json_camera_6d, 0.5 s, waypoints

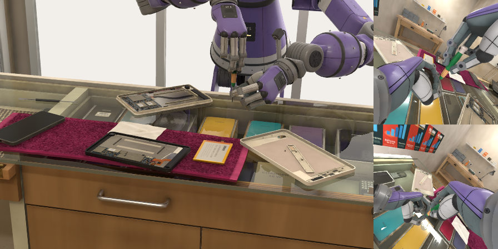R 107 -133 1369, -1 94 34, 15 34 -93, 4, tips 16 36 125, 24 56 125, 6 54 126, -10 41 62. L 100 -60 1396, -90 39 19, 3 -39 92, 0, tips 19 -38 106, 24 -50 108, 7 -45 63, -10 -43 56. Camera 538, 2 -92 -39
{"right": {"position": [0.107, -0.133, 1.369], "rotation": [0.989, -0.040, 0.144, 0.149, 0.337, -0.930], "gripper": 0.004, "thumb": [0.016, 0.036, 0.125], "index": [0.024, 0.056, 0.125], "middle": [0.006, 0.054, 0.126], "ring": [-0.010, 0.041, 0.062]}, "left": {"position": [0.100, -0.060, 1.396], "rotation": [-0.432, -0.834, -0.342, 0.028, -0.391, 0.920], "gripper": 0.000, "thumb": [0.019, -0.038, 0.106], "index": [0.024, -0.050, 0.108], "middle": [0.007, -0.045, 0.063], "ring": [-0.010, -0.043, 0.056]}}

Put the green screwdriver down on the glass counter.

{"right": {"position": [0.107, -0.140, 1.366], "rotation": [0.989, -0.039, 0.144, 0.148, 0.336, -0.930], "gripper": 0.000, "thumb": [0.016, 0.044, 0.122], "index": [0.023, 0.053, 0.124], "middle": [0.006, 0.052, 0.125], "ring": [-0.010, 0.040, 0.062]}, "left": {"position": [0.100, -0.057, 1.398], "rotation": [-0.435, -0.833, -0.342, 0.028, -0.392, 0.919], "gripper": 0.000, "thumb": [0.019, -0.045, 0.102], "index": [0.020, -0.044, 0.104], "middle": [0.007, -0.045, 0.063], "ring": [-0.010, -0.043, 0.056]}}
